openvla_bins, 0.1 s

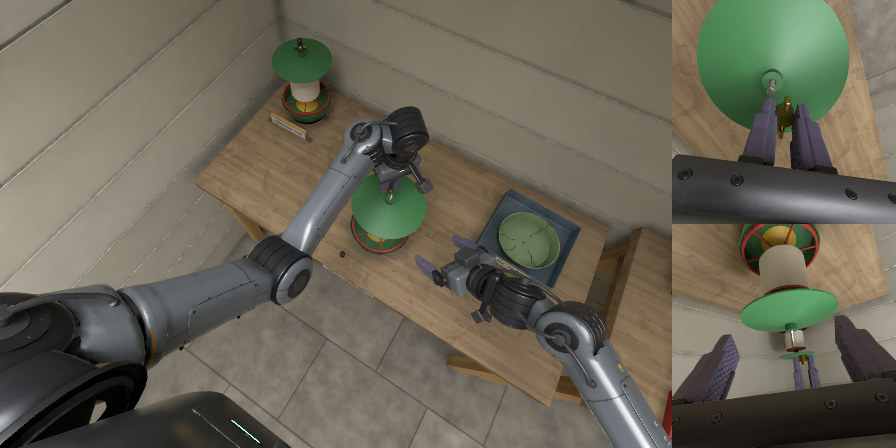R 237 64 698, -32 -33 89, -89 43 -16, 94. L 130 -96 761, 0 36 93, -93 34 -14, 19. Base. Camera 1016, 0 -36 -93

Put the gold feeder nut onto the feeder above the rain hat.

128 128 128 128 127 128 255 131 130 133 128 127 127 3 128 128 128
